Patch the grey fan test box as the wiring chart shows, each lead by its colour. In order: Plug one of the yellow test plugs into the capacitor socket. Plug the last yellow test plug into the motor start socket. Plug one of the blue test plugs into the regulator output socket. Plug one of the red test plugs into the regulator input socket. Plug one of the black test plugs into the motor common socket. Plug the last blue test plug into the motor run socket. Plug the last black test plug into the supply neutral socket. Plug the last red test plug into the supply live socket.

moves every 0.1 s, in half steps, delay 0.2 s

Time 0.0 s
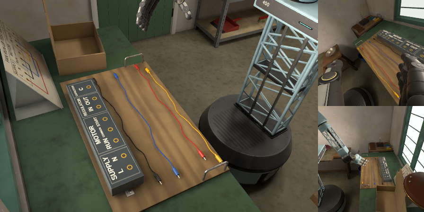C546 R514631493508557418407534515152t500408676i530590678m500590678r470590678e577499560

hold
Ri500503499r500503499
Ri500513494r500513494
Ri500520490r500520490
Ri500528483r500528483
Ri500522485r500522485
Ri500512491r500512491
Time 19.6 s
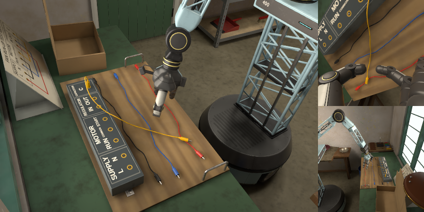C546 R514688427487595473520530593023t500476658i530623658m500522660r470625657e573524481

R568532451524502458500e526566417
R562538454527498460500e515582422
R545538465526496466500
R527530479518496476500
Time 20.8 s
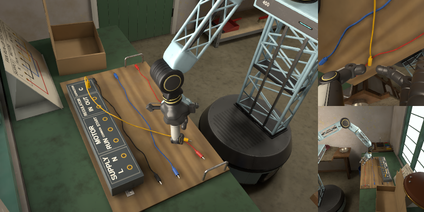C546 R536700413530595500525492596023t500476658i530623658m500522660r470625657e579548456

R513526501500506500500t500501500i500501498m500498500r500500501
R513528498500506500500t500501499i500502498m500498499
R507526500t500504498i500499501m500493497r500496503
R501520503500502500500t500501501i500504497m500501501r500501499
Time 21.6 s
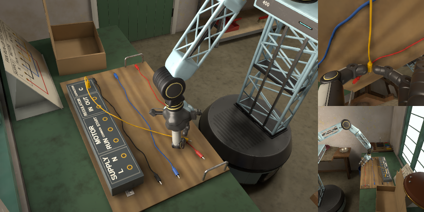C546 R537708413530595499531491595012t500480657i530622660m500515659r470624658e578553454

hold
hold
Ri500503497
hold
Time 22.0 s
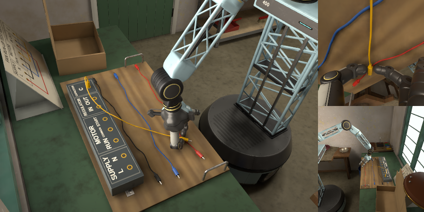C546 R537709413531595499531491595015t500480658i530622659m500518659r470625656e577554454

hold
R500504500
R500506500
hold
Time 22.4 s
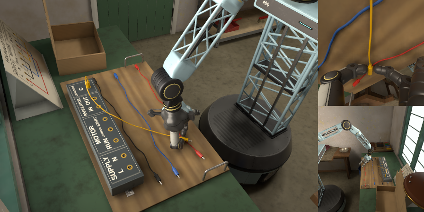C546 R537709413530595499531491595015t500480658i530622659m500518659r470625656e577554454

R499504502
hold
Rt500499501
Rt500501501i500502498m500498501
Rt500504501m500496501
Rm500495500
R501504503t500504501m500495500
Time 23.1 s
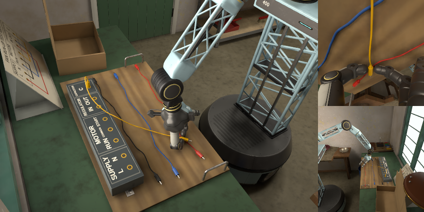C546 R537709413530595499530492595013t500481657i530622659m500517660r470625656e577554454

Rt500500499m500497499r500499501
Rt500502499i500501499m500494497r500495504
Rt500504498i500496503m500491495r500493506
Ri500493506r500492506
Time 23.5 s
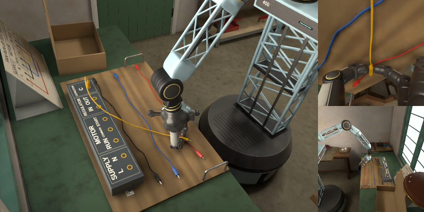C546 R537709413530595499531492595009t500483657i530621660m500515661r470624658e577554454

Ri500492506r500492506
Ri500494504r500492506
Ri500494504r500492505
Ri500492505r500492505
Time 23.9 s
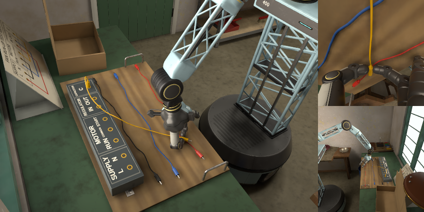C546 R537709413530595499531491595007t500483657i530615665m500514660r470614665e577554454

Ri500492505r500492505
R500502500t500507497i500492505m500488494r500493504
R500494500t500512493i500492505m500481488r500494504
R501486498t500515491i500492505m500475484r500494503
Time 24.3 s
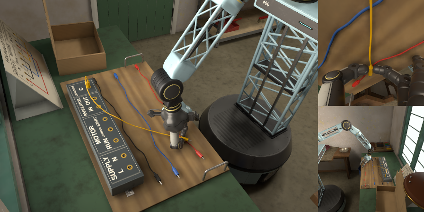C546 R537709413530595500531491595007t500483657i530613667m500514660r470605670e577554454

R501476498i500492505r500494503
R500474500t500513493i500492505m500478486r500494503
R499482502t500510495i500492504m500483490r500493503
Rt500507497i500493503m500488494r500494503
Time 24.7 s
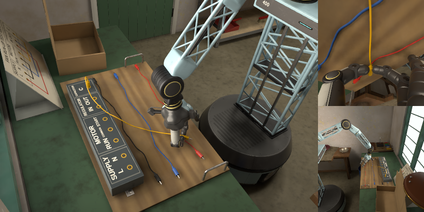C546 R537706413530595499531491595005t500484657i530604672m500513660r470598674e578552454

Rr500497501
Ri500496501
R498496499499500502500r500501500
R493486503493502507500
R485474505487502518500
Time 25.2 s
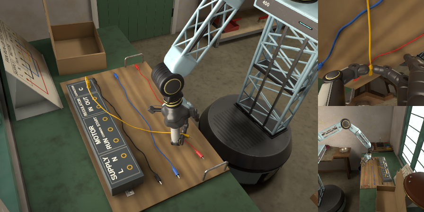C546 R537704413530595499531491595006t500484657i530595676m500513660r470592677e578550455

R469462512479502530500i500501500m500487492r500501499
R455454512475500541500t500508496m500486492
R442454518474498545500t500510495m500483490
R435456518478496547500t500512493m500480487
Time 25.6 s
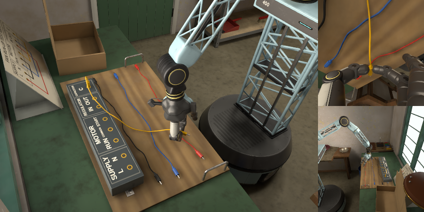C546 R533700414518598490532504595006t500484657i530594676m500513660r470594677e580541459

R430462518482494548500t500513492m500478485
R428468517485494547500t500515491m500475483
R421470517488492549500
R408468519491492553500
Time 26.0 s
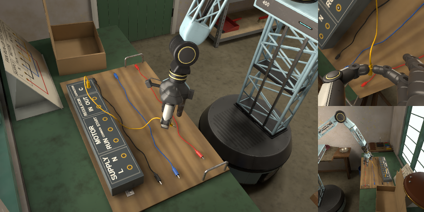C546 R519690417486595474523529593005t500484657i530595676m500513660r470594676e577527473

R405470516496492556500e460512546
R403474515502492558500e479522508
R405480512509496557500e498532466
R405482512514502558500e515542434
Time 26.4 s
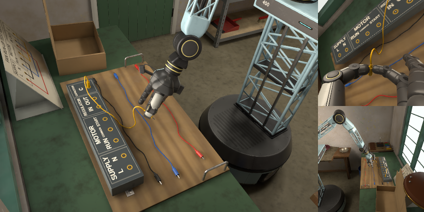C546 R497683421450580466501540592005t500485657i530595676m500513660r470594676e567527487

R416488507518510554500e520556418
R424494505523516550500e520568414
R436502505527526547500e532582400
R448506501529532544500
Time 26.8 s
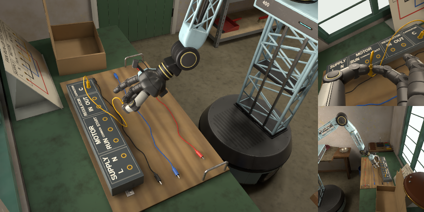C546 R479679423425561473490529595005t500485657i530595676m500513660r470594676e569534477

R462510493528536538500
R469514493524540534500
R478518494517536525500
R487518494513526517500
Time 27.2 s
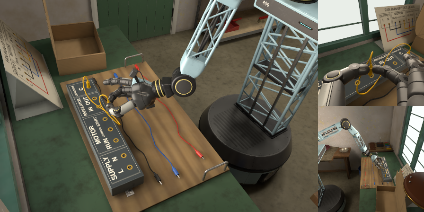C546 R466679424408539500504508600005t500485657i530595676m500513660r470594676e575551457

R496510495508516510500
R499506497
Rt500513493i500499500m500478486r500499501
R499502502499500502500t500509495i500496501m500483489r500496502
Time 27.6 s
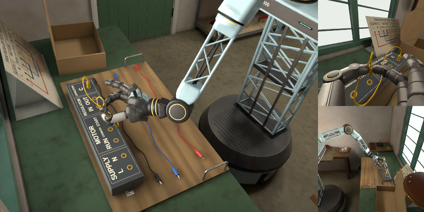C546 R463682424406526522523500597005t500485657i530595676m500513660r470594676e577568449

Rt500506497i500496502m500488493
Rt500507497i500499501m500487493r500499501
R502502501i500501500r500501500
R502508501501500498500i500502499r500502499
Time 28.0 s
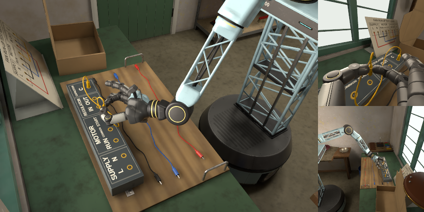C546 R463683424406525523524500597005t500484657i530592677m500513660r470592677e577569449

R500516500
R500522500504500498500
R502524501
R501520498
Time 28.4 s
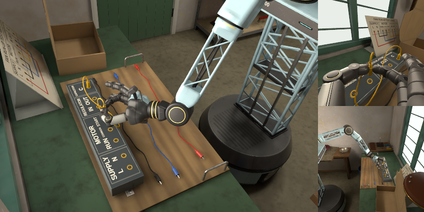C546 R463684424406525523524500597006t500484658i530593677m500513661r470593677e577570449

R500512500
R500506500
R499504502
R496508502
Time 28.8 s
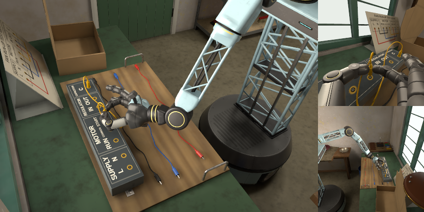C546 R463689424406526523524498597006t500484658i530593677m500513661r470593677e576574448

R496510502
R500510500
hold
Rt500508496i500501500r500501500
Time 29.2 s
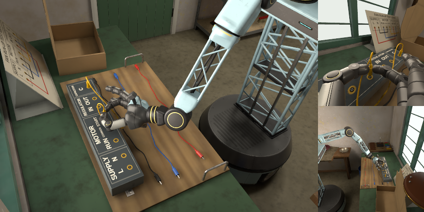C546 R463690424406526523524498597006t500484658i530593677m500513661r470593677e576575448

Rt500510495m500484491
Rt500511494m500481489
R500502500t500513492m500478486
R500504500t500515491m500475483
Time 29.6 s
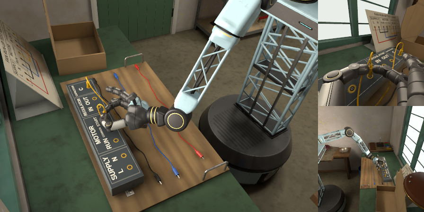C546 R463691424406526523524498597006t500484658i530594677m500513661r470594677e576576448

R499508502t500516490m500474482
R499512502t500516491
R499514502
R500512500
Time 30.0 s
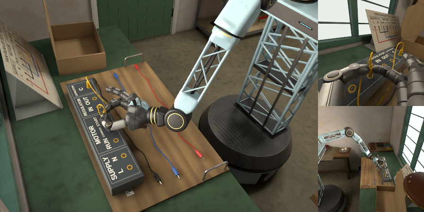C546 R463691424406526523524498597005t500485657i530594677m500513660r470595677e576577448

R502514501
R502516501
R499518502
R499518502
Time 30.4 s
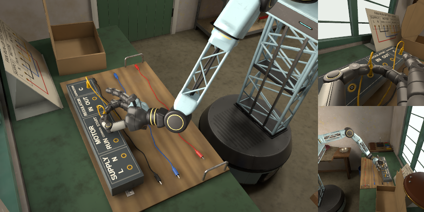C546 R463692424406525523524498597005t500485657i530594677m500513660r470595677e576578448

R500514500501498498500
R502510501
hold
hold
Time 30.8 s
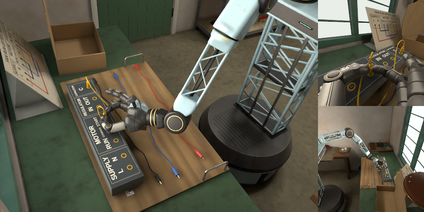C546 R463694424406526523523498597004t500485657i530594677m500513660r470595677e575579448

R502506501
R502500501
hold
R500500500
